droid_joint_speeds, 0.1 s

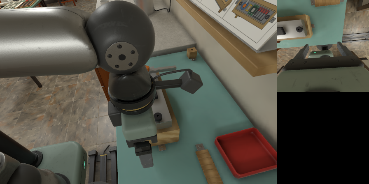R joints 12 -4 11 102 1 82 -1, 414 -3 216, 0 0 -100, 0 -100 0, 99. Torso joints 409. Camera 422 -174 524, 0 70 -71, 98 -13 -13

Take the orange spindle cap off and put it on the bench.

[-0.32, 0.17, 0.34, -0.21, -0.03, 0.04, 0.67, 0.21, 0.000]
